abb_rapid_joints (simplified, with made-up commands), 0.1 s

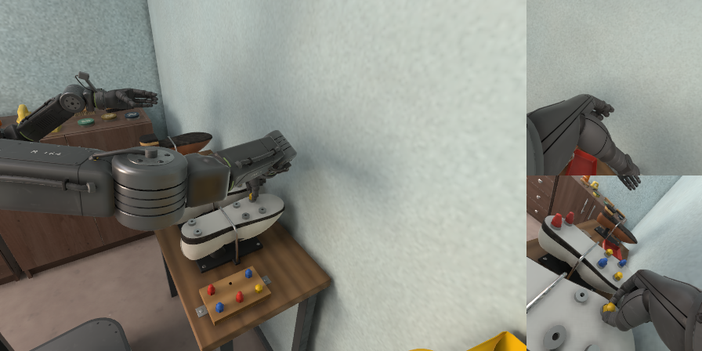R joints 81 40 -92 59 123 -62 -69, 613 -225 135, 0 0 -100, 24 97 0, 4, tips 13 27 104, 13 51 105, 5 37 60, -8 34 54, -18 33 49. L joints -4 38 5 135 38 -38 96, 497 202 301, 51 -85 -9, -86 -52 2, 81, tips 13 10 103, 18 -89 104, 3 -89 105, -11 -90 102, -24 -88 86. Torso joints 748. Base. Camera 238 -736 592, 53 66 -53, 79 -61 3
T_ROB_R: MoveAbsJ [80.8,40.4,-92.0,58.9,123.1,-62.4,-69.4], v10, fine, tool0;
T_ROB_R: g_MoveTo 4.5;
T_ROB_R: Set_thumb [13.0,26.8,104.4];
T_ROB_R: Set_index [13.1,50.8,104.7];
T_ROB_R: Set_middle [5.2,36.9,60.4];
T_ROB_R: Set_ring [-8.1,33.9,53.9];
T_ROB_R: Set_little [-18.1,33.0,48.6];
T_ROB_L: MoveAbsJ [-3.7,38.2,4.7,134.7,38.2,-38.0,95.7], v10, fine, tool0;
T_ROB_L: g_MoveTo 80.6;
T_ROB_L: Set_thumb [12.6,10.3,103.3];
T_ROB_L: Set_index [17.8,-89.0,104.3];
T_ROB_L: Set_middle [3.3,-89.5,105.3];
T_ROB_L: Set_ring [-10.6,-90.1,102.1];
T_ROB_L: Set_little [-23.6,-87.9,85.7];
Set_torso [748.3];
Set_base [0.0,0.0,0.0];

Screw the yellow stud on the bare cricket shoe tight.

T_ROB_R: MoveAbsJ [85.8,48.0,-101.0,77.4,106.8,-41.5,-27.9], v800, fine, tool0;
T_ROB_R: g_MoveTo 0.0;
T_ROB_R: Set_thumb [14.9,45.0,97.6];
T_ROB_R: Set_index [16.1,36.5,98.8];
T_ROB_R: Set_middle [5.2,36.9,57.5];
T_ROB_R: Set_ring [-8.1,33.9,52.7];
T_ROB_R: Set_little [-17.1,33.0,47.4];
Set_base [0.1,0.0,0.0];
